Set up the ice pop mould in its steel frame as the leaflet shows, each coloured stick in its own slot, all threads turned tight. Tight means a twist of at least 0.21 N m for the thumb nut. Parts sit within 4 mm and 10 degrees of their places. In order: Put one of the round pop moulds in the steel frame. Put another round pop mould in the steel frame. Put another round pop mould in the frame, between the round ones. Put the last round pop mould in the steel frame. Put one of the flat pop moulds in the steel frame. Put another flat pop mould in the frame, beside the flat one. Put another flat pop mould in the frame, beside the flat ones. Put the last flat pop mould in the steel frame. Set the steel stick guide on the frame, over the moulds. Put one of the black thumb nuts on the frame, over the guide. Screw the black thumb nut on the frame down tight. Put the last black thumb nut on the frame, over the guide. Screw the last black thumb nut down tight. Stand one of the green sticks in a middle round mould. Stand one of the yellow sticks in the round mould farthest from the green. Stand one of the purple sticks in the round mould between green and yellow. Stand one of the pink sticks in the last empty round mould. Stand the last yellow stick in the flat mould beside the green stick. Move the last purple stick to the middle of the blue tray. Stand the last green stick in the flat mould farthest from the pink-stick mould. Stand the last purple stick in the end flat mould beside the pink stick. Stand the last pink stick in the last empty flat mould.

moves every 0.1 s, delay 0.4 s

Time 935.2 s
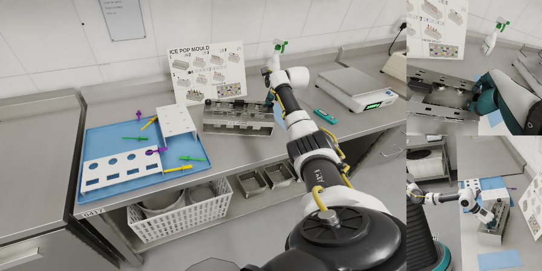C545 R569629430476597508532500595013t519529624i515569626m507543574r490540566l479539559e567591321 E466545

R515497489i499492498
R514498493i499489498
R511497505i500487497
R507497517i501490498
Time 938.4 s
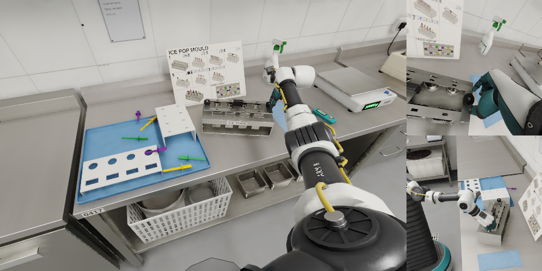C545 R573628435475597508532501595023t509518624i515568625m507543574r490540566l479539559e558585330 E466545

R499498481t497498500
R507497489t496496500
R511497495
R514497495
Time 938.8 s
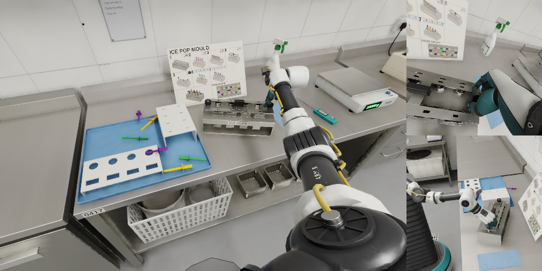C545 R570629432476597508532500595012t519529624i515569625m507543574r490540566l479539559e566591322 E466545

R515498492i498494499
R516498490i499491499
R513498497i499488498
R510497510i501487498
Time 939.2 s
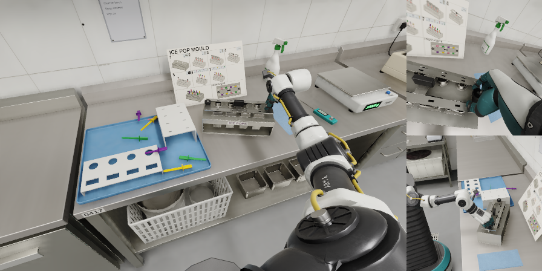C545 R571629429475596508532500595019t515525624i516574626m507543574r490540566l479539559e570590320 E466545

R505497519i501492498
R497499515i500501500
R490500506i500504501
R487499501
